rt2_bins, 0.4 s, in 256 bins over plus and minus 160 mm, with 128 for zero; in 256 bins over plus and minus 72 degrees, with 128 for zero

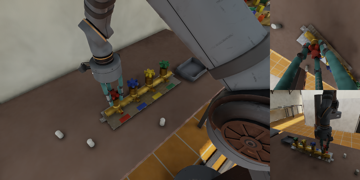R 512 -272 93, 0 0 -100, 66 -75 0, 39. Base. Camera 364 92 552, 10 -67 -74, -99 -9 -6

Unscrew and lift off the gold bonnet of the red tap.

0 129 128 128 128 128 213 196 128 128 128
